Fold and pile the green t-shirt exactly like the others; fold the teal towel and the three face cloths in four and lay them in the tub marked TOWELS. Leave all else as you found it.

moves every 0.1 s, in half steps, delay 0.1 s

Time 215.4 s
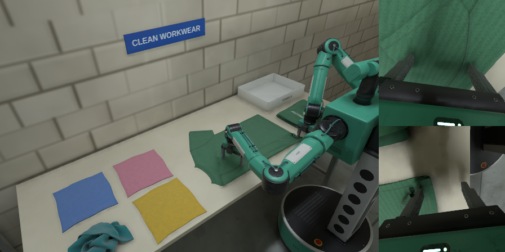C535 R665749555500600501555501417076e695626607 L545749514500600500576500435110e574694425

R472454545 L470452546
R466466551e535506541 L464464555
R477480536 L477480538
R494492512
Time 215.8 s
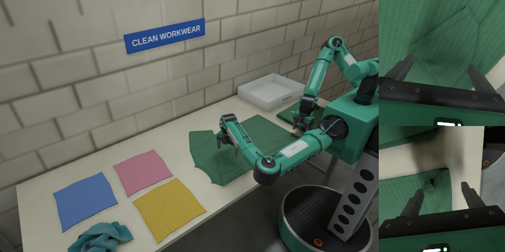C535 R659740564500600500555500417076e704625617 L539739524500600500576500435110e567690434

L502496496
R503498498
hold
R498498507500500500494 L498498507500500500494
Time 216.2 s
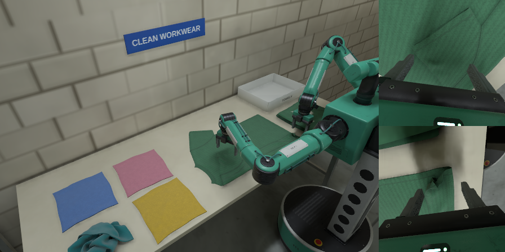C535 R659740565500600500555500417076e705625618 L538739524500600500576500435110e566690435

R480494533 L479492532500502500500
R462488562500500500494 L458486560500506500494
R450488582 L446488580500508500500
R447492584501500502494e514528535 L443490583500508500494
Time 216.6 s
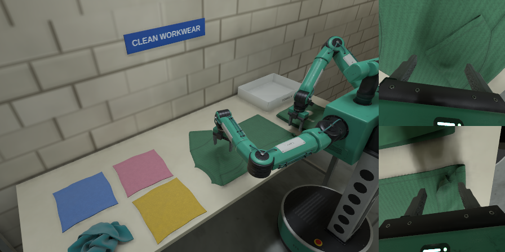C535 R653738574501600500556500417065e708628622 L532738533501600500575500433098e562687442

R445494586e508528529 L440494579500510503500e464470591
R445494586501500502494e505532529 L440496579501512502494e470470595
R446500587e499536528 L440496579501514502500
R446502587501500502494e494538525 L439500581501514502494
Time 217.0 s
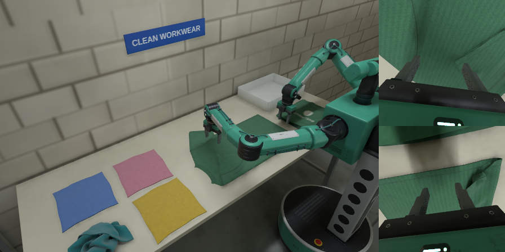C535 R641737592500600500556500417053e710634630 L519737551501600500569499428086e555681462

R446502587e490538520 L440502579501512502500
R448506586501500502494e485540517 L442504578500512503494
R451508581 L444506574500512503500
R452510578501500502494 L445506573501512502494
